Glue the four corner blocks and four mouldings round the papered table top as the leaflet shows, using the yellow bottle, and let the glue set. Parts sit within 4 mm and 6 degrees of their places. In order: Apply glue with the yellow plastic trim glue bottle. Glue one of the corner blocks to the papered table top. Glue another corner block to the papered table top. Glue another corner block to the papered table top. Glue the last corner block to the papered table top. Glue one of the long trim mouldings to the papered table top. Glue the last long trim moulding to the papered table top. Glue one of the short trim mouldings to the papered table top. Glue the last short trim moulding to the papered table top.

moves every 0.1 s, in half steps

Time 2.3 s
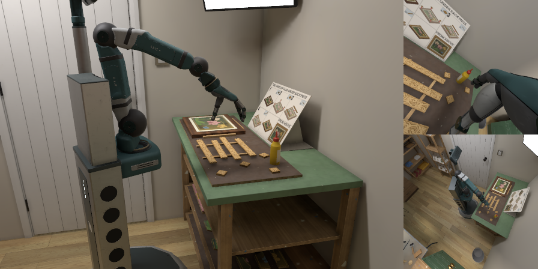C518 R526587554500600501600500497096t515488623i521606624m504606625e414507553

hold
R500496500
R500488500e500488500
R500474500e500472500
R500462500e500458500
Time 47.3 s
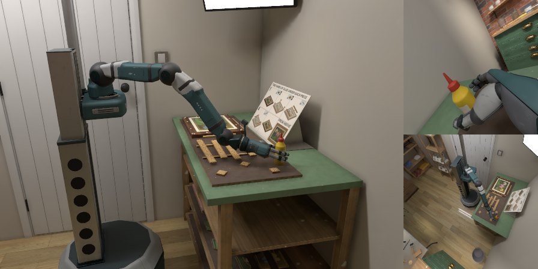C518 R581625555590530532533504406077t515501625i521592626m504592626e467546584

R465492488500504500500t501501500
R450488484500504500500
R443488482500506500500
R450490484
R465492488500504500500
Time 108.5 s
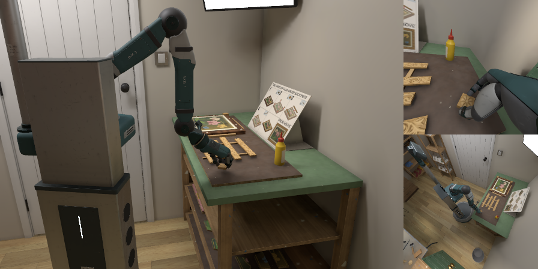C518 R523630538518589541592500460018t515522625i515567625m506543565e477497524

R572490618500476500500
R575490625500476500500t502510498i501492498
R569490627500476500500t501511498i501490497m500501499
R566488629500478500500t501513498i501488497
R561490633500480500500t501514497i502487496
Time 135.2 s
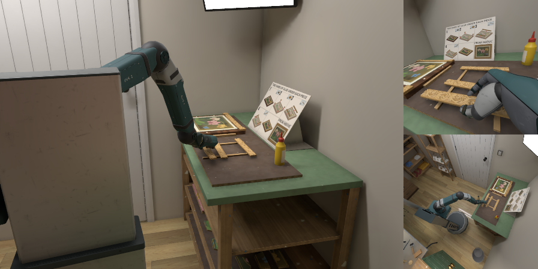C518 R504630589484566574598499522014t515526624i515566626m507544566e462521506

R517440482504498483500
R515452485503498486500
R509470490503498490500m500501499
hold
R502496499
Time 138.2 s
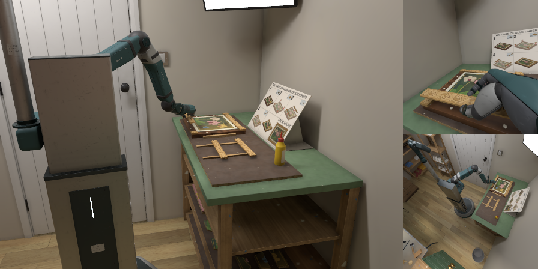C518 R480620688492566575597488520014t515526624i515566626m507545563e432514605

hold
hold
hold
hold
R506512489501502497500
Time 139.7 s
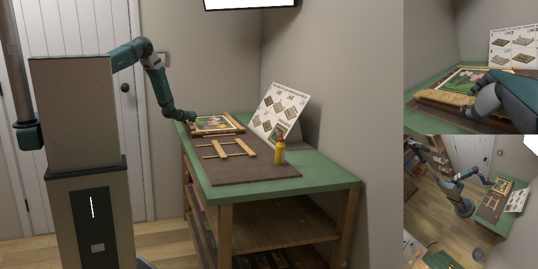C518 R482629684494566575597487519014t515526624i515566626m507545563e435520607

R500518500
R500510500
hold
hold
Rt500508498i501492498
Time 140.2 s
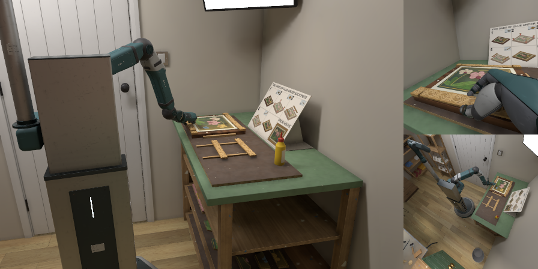C518 R482631684493567574597488519014t515526624i515565625m507545563e435522608

Rt500501500i500501500
Rt500498500i500502500
Rt500496500i500505500
Rt501492500i500510500m500499503
Rt501492500i500511500m500500506
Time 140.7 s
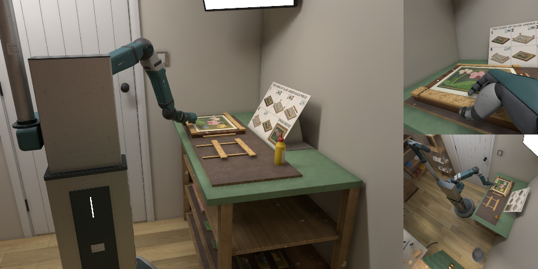C518 R482631684493567574597488519021t514522624i515570625m507544564e435522608

Rt501496500i500509500m500498507
Ri500502500m500499507
R503486497499500498500t500501500i500499500m499500505
R508464488496500495500t500501500i500497500m499501504
R526454463487498488500i500498500
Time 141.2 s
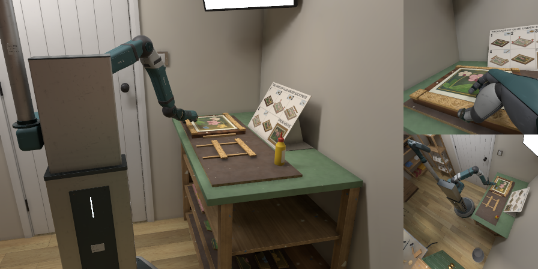C518 R483627683495568573597487520027t515518624i515576626m506544573e435519606

R551466429476498479500m500500501
R570480402467496472500
R578486390462496470500
R577486386458494472500
R573488384457494474500
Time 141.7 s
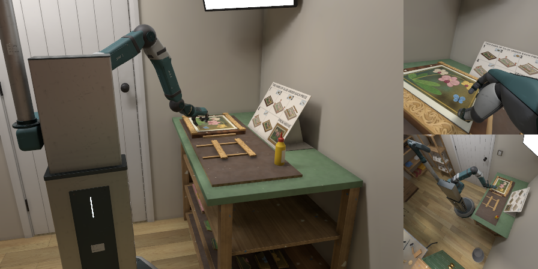C518 R501622656511587549591472530027t515518624i515576626m506543574e441508594

R568488381456492477500
R563488379456492477500
R556488373454490478500
R551488371453488480500
R546488369452488483500
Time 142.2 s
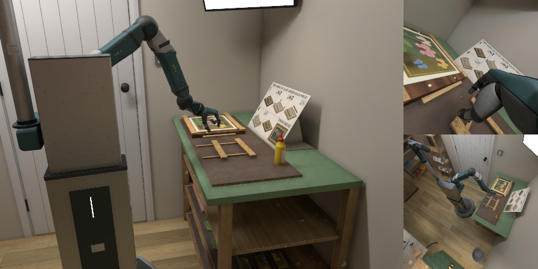C518 R516620624526596514582471550027t515518624i515576626m506543574e446500580

R539490367453488485500
R531490364452486487500
R524490363451484490500
R518490365453484491500
R513492367454484493500
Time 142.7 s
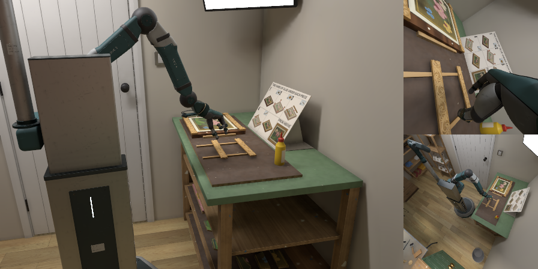C518 R523617589536591479571488569027t515518624i515576626m506543574e447494565

R511494385461486494500
R507496413471490497500
R505498444480494499500
hold
hold
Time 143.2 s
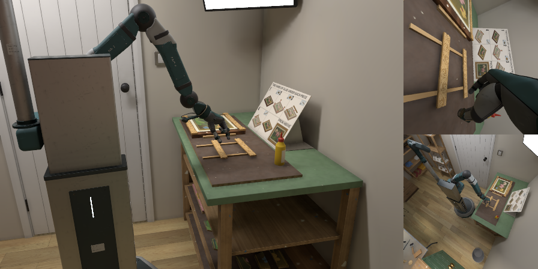C518 R524616573540585465566500575027t515518624i515576626m506543574e447491558

R501500497
hold
hold
hold
B504500498
B512500494
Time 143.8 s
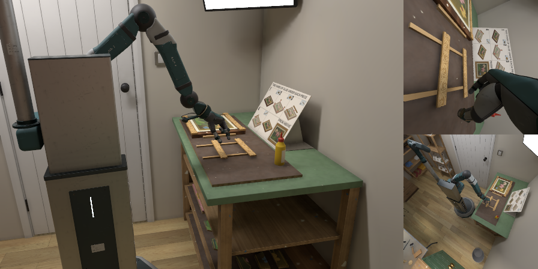C518 R524616573540585465566500575027t515518624i515576626m506543574e447491558

B521500489
B529500484
B537499479
R499500498 B545499474
B552499471
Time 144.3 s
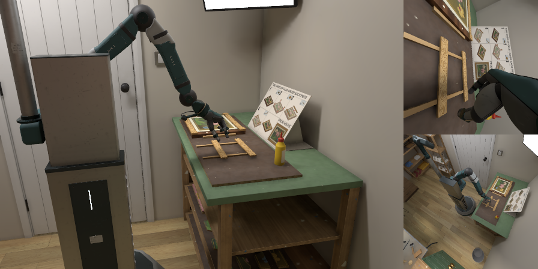C518 R523616579538585463570500571027t515518624i515576626m506543574e445491570

B559498468
B564498464
B568498463
B571497462
B573497459
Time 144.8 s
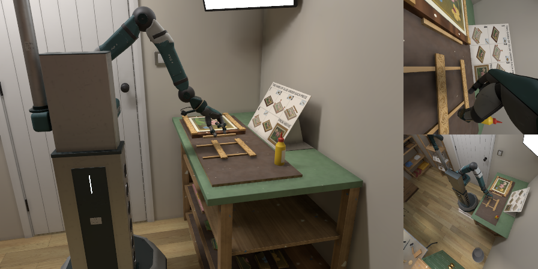C518 R521616593533585459578500563027t515518624i515576626m506543574e442491594

B576497459
B576497460
R502500499 B575497459
B573497460
B570497462
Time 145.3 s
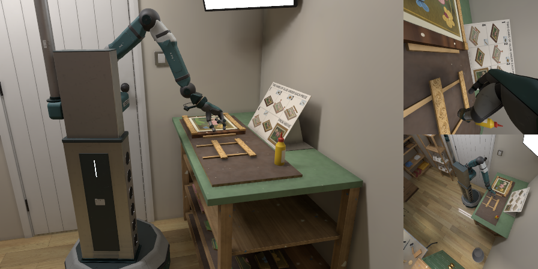C518 R521616612526585454587500549027t515518624i515576626m506543574e443491623

B566498464
B561498468
R499500498 B556498470
B549498473
B541499478
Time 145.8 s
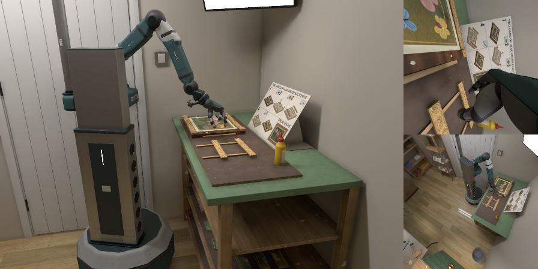C518 R523616626520585451592500538027t515518624i515576626m506543574e447491646

B534499483
R500500500 B525499487
B517499491
B508499496
hold
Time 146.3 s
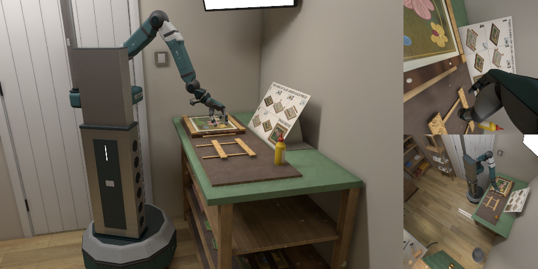C518 R524616632518585450594500535027t515518624i515576626m506543574e449491655

hold
R493500477497504499500t500499500i500501500 B500500500
R487502453497508499500
R480502424495512498500
R478504403492514497500
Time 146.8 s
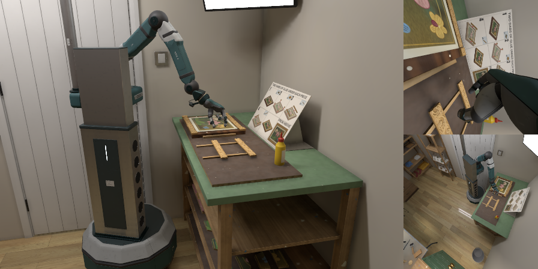C518 R522616626517584449595500531028t515517624i515576626m506543574e449492652

R477514401493514499500
R481528411493512499500
R489536437496510500500
R497536462
R499522483
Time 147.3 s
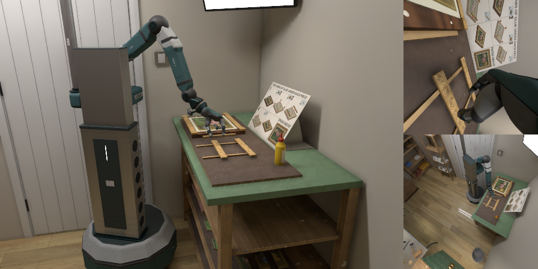C518 R518623605512581443598500521028t515517624i515576626m506543574e450498642

hold
hold
hold
R503516486500502500500
R505530470500506500500
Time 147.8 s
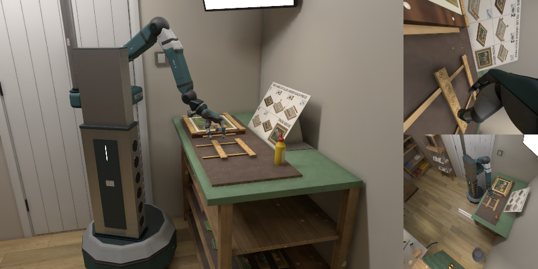C518 R518624604512581443598500521028t515517624i515576626m506543574e451500641

R506542463500506500500
R507542469500506500500
R504538479
R502528488
R500516496
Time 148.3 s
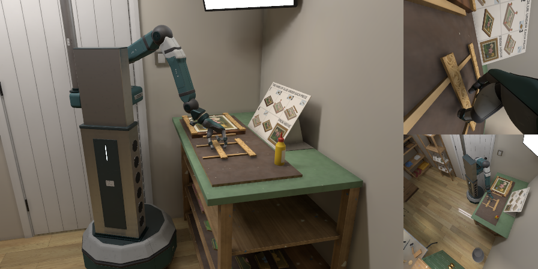C518 R520635597509581443599500517028t515517624i515576626m506543574e455509636

hold
hold
hold
Rt500505500i500494500
hold
Rt500505500
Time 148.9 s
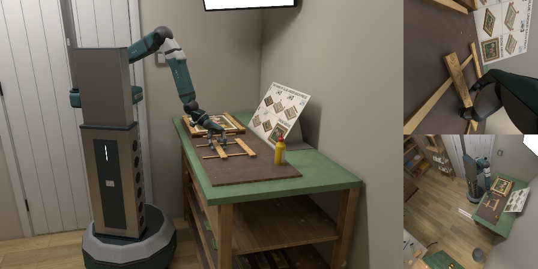C518 R520635597510581442599500517022t515521624i515572626m506543574e455510636

Rt500504500i500494500
Rt500504500i500494500
Rt500504500i500494500
Rt500504500i500494500
Rt500502499i500496499
Rt500508498i501491497m500500499
